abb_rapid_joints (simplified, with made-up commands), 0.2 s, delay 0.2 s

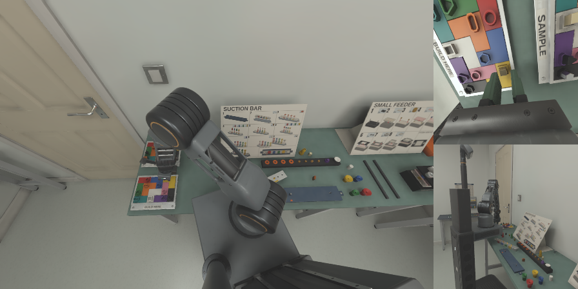R joints -42 40 120 49 10 -78, 355 298 63, 8 25 -97, 95 -30 0, 21. Torso joints 571. Base. Camera 6 146 785, 52 -16 -84, -30 -95 0
MoveAbsJ [-41.8,40.4,120.0,48.8,10.1,-78.1], v10, fine, tool0;
g_MoveTo 21.3;
Set_torso [571.1];
Set_base [0.0,0.0,0.0];

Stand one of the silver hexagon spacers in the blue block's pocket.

MoveAbsJ [-38.3,42.7,112.4,13.6,12.1,-25.2], v800, fine, tool0;
g_MoveTo 29.7;
